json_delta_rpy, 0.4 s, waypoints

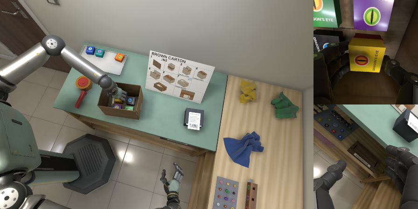R 657 -428 89, 38 74 -56, 88 -10 46, 70, tips 0 -45 145, 23 43 147, 0 43 146, -23 43 147. L 571 151 70, 7 10 -99, -81 59 0, 53, tips 0 36 145, 23 -35 147, 0 -35 147, -23 -34 147. Base. Camera 583 -397 1224, 16 31 -94, 88 -47 0

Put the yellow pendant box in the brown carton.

{"right": {"position": {"x": 0.0, "y": -0.1, "z": 0.2}, "thumb": {"thumb_x": 0.0, "thumb_y": 0.2, "thumb_z": 0.0}, "index": {"index_x": 0.0, "index_y": -0.5, "index_z": 0.0}, "middle": {"middle_x": 0.0, "middle_y": 0.3, "middle_z": 0.0}, "ring": {"ring_x": 0.0, "ring_y": 0.3, "ring_z": 0.0}}, "left": {"position": {"x": 0.0, "y": -0.5, "z": 15.6}, "rotation": {"roll": -0.1, "pitch": 0.0, "yaw": 0.0}, "grip": 0.46, "thumb": {"thumb_x": 0.0, "thumb_y": 3.2, "thumb_z": 0.0}, "index": {"index_x": 0.0, "index_y": -2.9, "index_z": -0.1}, "middle": {"middle_x": 0.0, "middle_y": -2.9, "middle_z": 0.0}, "ring": {"ring_x": 0.0, "ring_y": -2.9, "ring_z": 0.0}}}
